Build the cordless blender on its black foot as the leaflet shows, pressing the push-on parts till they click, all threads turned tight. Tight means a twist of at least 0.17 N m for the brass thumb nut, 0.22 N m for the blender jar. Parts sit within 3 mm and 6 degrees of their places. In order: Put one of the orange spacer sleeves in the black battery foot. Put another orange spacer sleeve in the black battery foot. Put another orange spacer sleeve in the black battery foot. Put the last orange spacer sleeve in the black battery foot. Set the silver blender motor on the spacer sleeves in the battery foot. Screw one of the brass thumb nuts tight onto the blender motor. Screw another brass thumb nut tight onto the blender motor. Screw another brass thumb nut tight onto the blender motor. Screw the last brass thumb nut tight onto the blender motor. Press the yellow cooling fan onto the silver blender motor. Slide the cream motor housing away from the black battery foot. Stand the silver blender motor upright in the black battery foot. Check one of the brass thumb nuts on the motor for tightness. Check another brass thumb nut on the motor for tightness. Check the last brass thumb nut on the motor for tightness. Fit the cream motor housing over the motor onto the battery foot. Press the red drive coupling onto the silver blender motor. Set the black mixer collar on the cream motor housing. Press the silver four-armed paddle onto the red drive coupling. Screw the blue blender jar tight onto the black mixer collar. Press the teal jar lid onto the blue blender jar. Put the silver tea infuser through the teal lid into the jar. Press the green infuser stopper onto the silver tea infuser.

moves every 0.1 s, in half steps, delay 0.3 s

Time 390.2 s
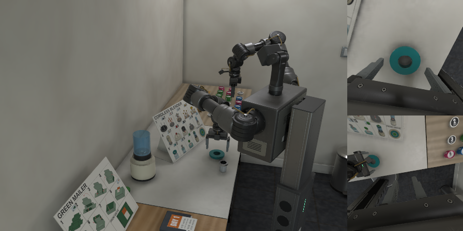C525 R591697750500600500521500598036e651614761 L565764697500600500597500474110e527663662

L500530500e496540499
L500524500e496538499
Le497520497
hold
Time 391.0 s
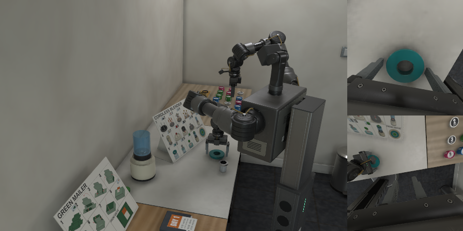C525 R591697750500600500521500598036e651614761 L565773697500600500597500474110e527671662

L500500500500500500460
L500500498500500500460
L500500498500500500490
L500500500500500500490
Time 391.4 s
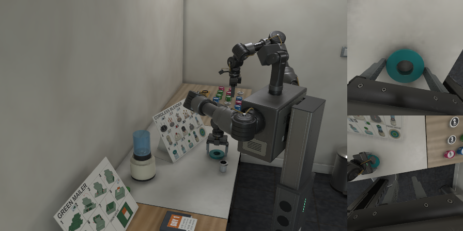C525 R591697750500600500521500598036e651614761 L565773697500600500597500474094e527671662

L500500500500500500490
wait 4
L495474497
L487446493
L465424483
L445420472
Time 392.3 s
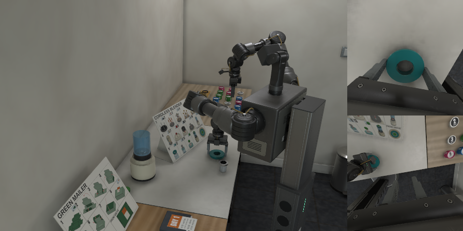C525 R591697750500600500521500598036e651614761 L565773697500600500597500474093e527671662

L421420461
L410420454
L405422451
L407424451
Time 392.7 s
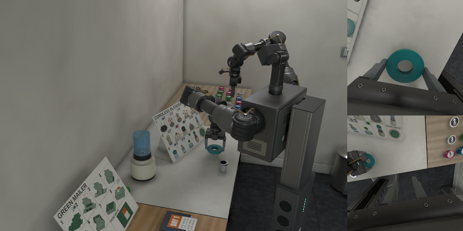C525 R591697750500600500521500598036e651614761 L559761695500600500597500474093e520662658

L404424453
L404424453
L404424453
L405426451
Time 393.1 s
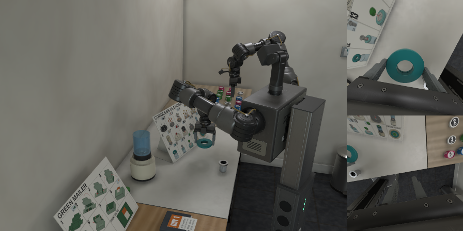C525 R591697750500600500521500598036e651614761 L542746686500600500597500474093e507649643

L405426451e474444412
L405426451
L402422452
L402422452e492450422
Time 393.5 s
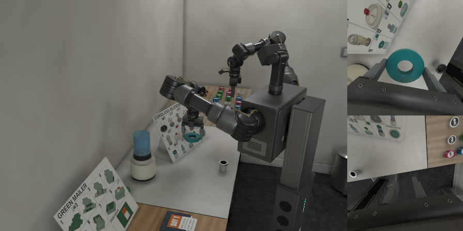C525 R591697750500600500521500598036e651614761 L524732676500600500597500474093e497639626

L405426451e506438432
L405426451e511440435
L405428451
L401430450
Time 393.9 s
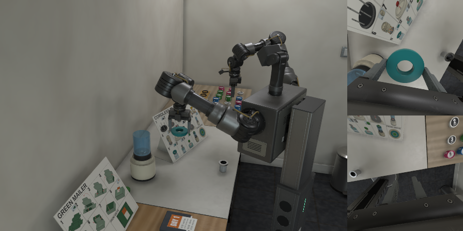C525 R591697750500600500521500598036e651615761 L505717667501600500597500474093e494629609

L395440448
L392456445
L390478445
L392496445
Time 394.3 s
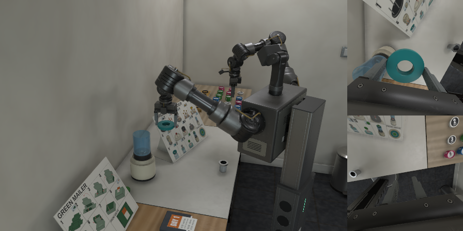C525 R591697750500600500521500598036e651614761 L484702656501600500597500474093e496619595

L408518453
L428534464
L458540480
L480536491
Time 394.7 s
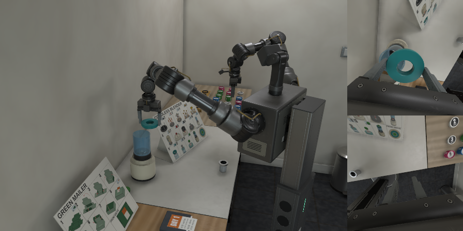C525 R591697750500600500521500598036e651614761 L466698647501600500597499474093e495619592

L495524497
L500514500
L502506500
hold
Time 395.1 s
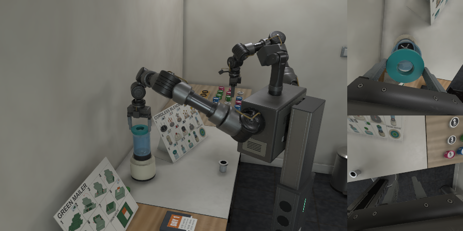C525 R591697750500600500521500598036e651614761 L456705642500600500597500474093e492624592

hold
hold
L502500500
L503500505504500499500
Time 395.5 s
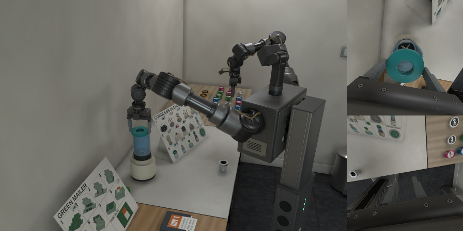C525 R591697750500600500521500598036e651614761 L456706642500600500597500474093e492625592

L504502511509500498500
L505502514511500498500
L505502515511500496500
L505502514513500497500
L505504512511500496500
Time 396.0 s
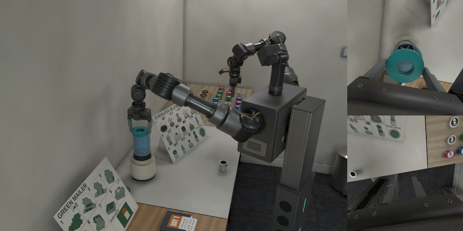C525 R591697750500600500521500598036e651614761 L457706644501600504597500474093e491626590

L504506507
L500508500
L499506496
L499506494498500501500
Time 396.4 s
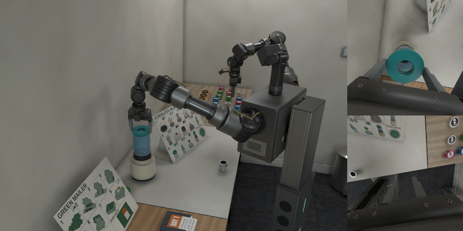C525 R591697750500600500521500598036e651614761 L457707646503599511597500474093e490627587

L499504496493500503500
L500504498489500504500
L501504502485500505500
L501504502487500503500
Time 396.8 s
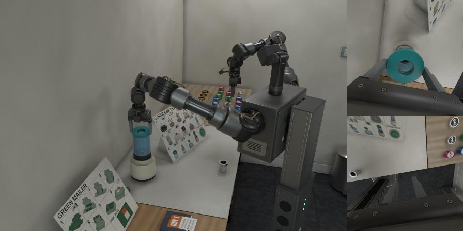C525 R591697750500600500521500598036e651614761 L457708645502599510597500474093e490628586

L501504504489500502500
L500504502
L500508500498500501500
L500510500
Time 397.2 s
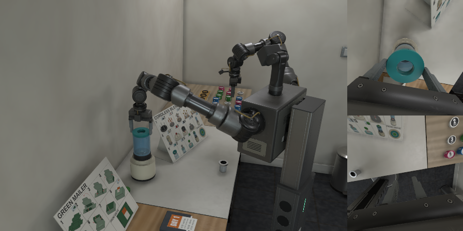C525 R591697750500600500521500598036e651614761 L457709645500600501597500474093e491627594

L502514500
hold
L500500500
hold
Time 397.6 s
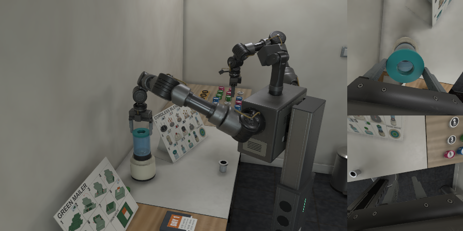C525 R591697750500600500521500598036e651614761 L457710645500600500597500474093e491627595

hold
hold
hold
hold
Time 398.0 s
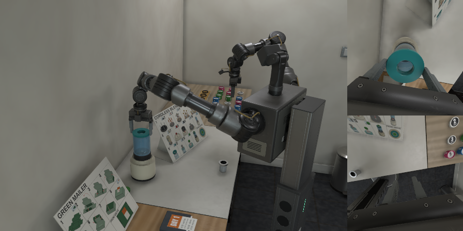C525 R591697750500600500521500598036e651615761 L457710645500600500597500474093e491627595

L500502502
L500506502
L500510500
L500516500
